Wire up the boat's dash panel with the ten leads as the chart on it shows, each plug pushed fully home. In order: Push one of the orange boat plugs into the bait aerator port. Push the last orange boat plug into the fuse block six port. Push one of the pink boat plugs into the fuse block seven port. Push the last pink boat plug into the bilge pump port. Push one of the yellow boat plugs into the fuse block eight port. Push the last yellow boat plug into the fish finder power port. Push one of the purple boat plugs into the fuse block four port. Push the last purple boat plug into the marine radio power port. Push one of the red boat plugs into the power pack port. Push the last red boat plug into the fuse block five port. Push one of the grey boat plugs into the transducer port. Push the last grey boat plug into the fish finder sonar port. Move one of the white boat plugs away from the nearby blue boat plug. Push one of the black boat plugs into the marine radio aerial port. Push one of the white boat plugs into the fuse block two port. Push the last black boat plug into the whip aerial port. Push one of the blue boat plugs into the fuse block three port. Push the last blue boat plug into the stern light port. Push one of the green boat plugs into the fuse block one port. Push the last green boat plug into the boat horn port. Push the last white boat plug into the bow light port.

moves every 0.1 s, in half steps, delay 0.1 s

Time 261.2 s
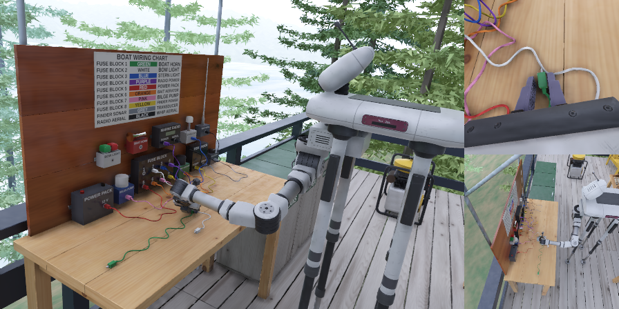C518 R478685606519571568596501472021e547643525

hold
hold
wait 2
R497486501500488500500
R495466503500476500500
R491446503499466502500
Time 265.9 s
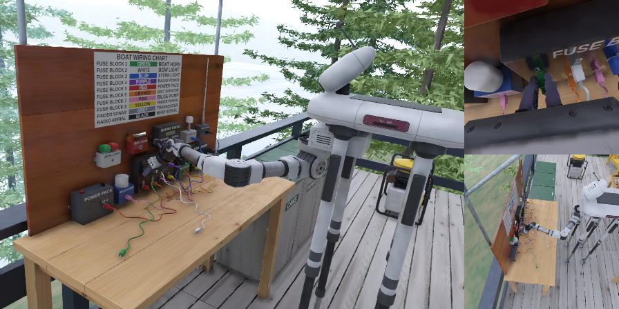C518 R418657630440572534550501587013e518613548

R490502505
R496500501
R501500498
R503500499
hold
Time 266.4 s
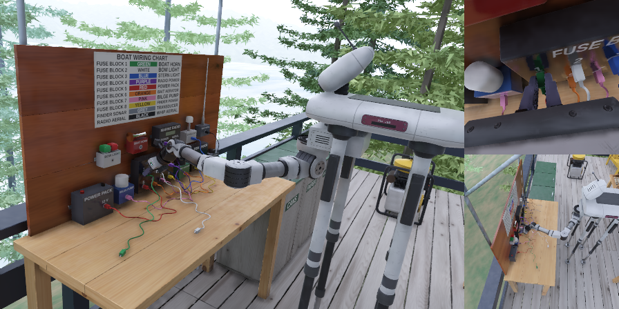C518 R418657630439571535550501587013e518614547

hold
R503498499500500500513
hold
hold
hold
R501498498
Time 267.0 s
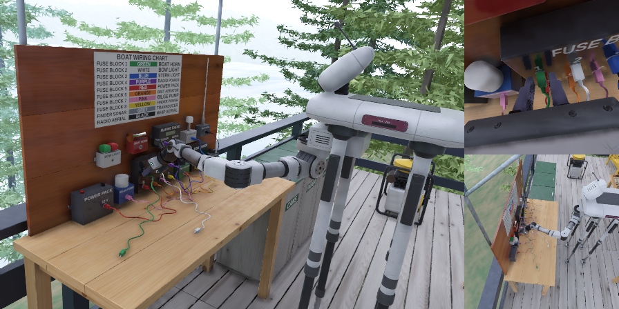C518 R418656630438571535550501587026e519614546

R508484494
R521466488
R531448477500490500500
R535442465500478500500
R531450447500468500500
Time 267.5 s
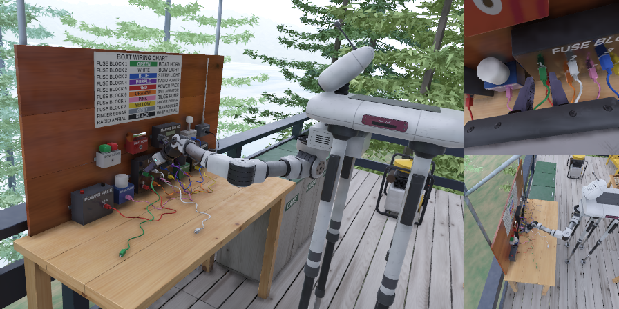C518 R423648626437571532546501589026e521610543

R525464432500464500500
R516486421501462498500
R507506416501462498500
R499522415500462500500
R497528417500462500500
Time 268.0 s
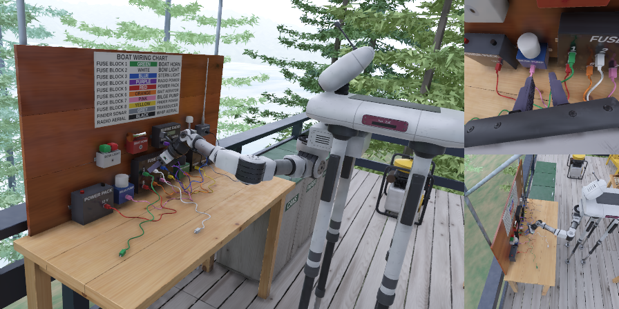C518 R428643607430571510515500599026e528604535

R497530417500462500500
R497530415500462500500
R497530417498464499500
R497530417498464499500
R497530417500462500500
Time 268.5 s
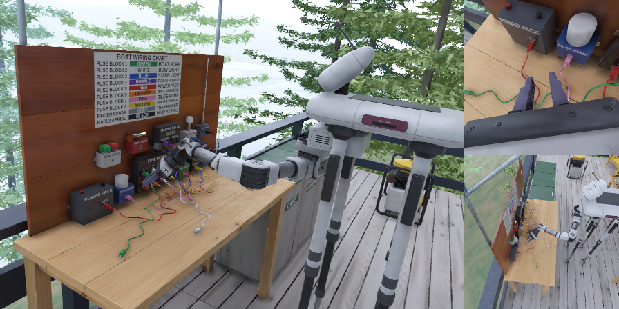C518 R427651585430570487482501598026e532607531

R497530417500462500500
R498530419500462500500
R498530417500462500500
R498530417500462500500
R500528418498462499500
